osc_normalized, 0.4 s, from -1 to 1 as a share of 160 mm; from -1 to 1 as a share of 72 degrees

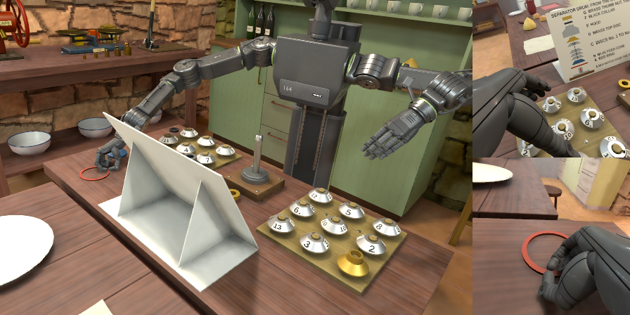R 692 -411 760, 38 37 -85, 76 -64 7, 0, tips 15 30 90, 16 45 92, 5 36 62, -8 33 55, -18 33 49. L 473 331 1012, -9 -49 -87, -98 17 0, 81, tips 13 10 103, 18 -89 104, 3 -90 105, -11 -90 102, -24 -88 86. Base. Camera 1342 441 1346, -78 -45 -45, -53 84 8

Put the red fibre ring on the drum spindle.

[0.003, 0.000, 0.198, 0.000, 0.000, 0.000, 1.00, 0.000, 0.003, 0.002, 0.001, -0.008, 0.004, 0.000, 0.001, -0.017, 0.000, 0.000, -0.009, 0.005, 0.000, -0.009, 0.000, 0.000, 0.000, 0.000, 0.000, 0.000, -1.00, 0.000, 0.000, 0.000, 0.000, 0.000, 0.000, 0.000, 0.000, 0.000, 0.000, 0.000, 0.000, 0.000, 0.000, 0.000, 0.000, 0.000, 0.000]
